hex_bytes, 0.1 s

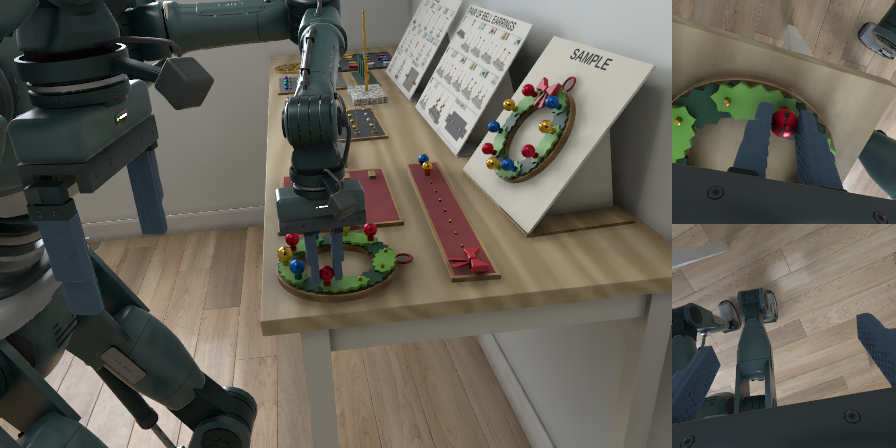R -178 209 404, 0 100 0, -11 0 -99, 110. L -41 410 706, 1 100 0, -99 1 -14, 20. Base. Camera 1253, -3 43 90, 100 7 0

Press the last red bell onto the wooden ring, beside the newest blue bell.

800800800800800800000800800800800800800E71800800800
